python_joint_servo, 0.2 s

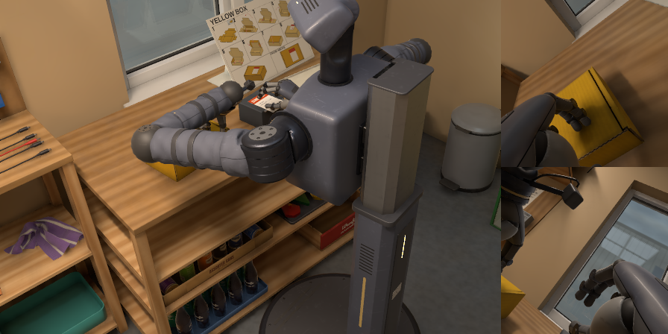R joints 21 75 -69 134 -73 -55 120, 455 -212 129, 85 23 -48, 45 17 88, 26, tips 15 26 124, 24 67 125, 6 67 125, -10 40 66, -21 39 60. L joints 79 17 -92 107 40 -88 91, 512 -24 82, 4 0 -100, -100 1 -4, 52, tips 15 -14 124, 24 -80 125, 6 -81 125, -10 -40 66, -21 -39 60. Torso joints 602. Base. Camera -571 940 1064, 55 -57 -62, -75 -66 -6
right.servo_j([0.362, 1.314, -1.210, 2.343, -1.266, -0.961, 2.088])
right.gripper.move(0.026)
right.move_thumb(0.015, 0.026, 0.124)
right.move_index(0.024, 0.067, 0.125)
right.move_middle(0.006, 0.067, 0.125)
right.move_ring(-0.010, 0.040, 0.066)
right.move_little(-0.021, 0.039, 0.060)
left.servo_j([1.381, 0.300, -1.605, 1.872, 0.690, -1.540, 1.588])
left.gripper.move(0.052)
left.move_thumb(0.015, -0.014, 0.124)
left.move_index(0.024, -0.080, 0.125)
left.move_middle(0.006, -0.081, 0.125)
left.move_ring(-0.010, -0.040, 0.066)
left.move_little(-0.021, -0.039, 0.060)
torso.move(0.602)
base.move(0.000, 0.000, 0.000)

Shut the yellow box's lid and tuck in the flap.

right.servo_j([0.238, 1.305, -1.251, 2.350, -1.400, -1.189, 2.111])
right.move_index(0.023, 0.067, 0.125)
right.move_middle(0.006, 0.067, 0.126)
left.servo_j([1.376, 0.297, -1.609, 1.861, 0.696, -1.533, 1.581])
left.move_thumb(0.015, -0.015, 0.124)
left.move_index(0.024, -0.079, 0.126)
left.move_middle(0.007, -0.082, 0.126)
left.move_ring(-0.010, -0.040, 0.065)
left.move_little(-0.021, -0.039, 0.059)
